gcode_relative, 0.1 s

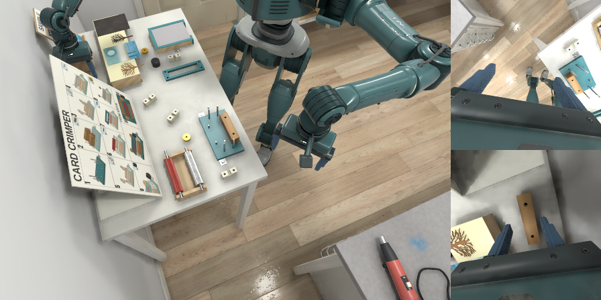R 503 -486 62, 14 14 -98, 72 -69 0, 54. L 498 299 202, 0 0 -100, 0 -100 0, 110. Base. Camera 860 286 832, -40 -22 -89, -49 87 1

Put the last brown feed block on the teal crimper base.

T1 G91 G1 X0.4 Y-0.6 Z-3.4
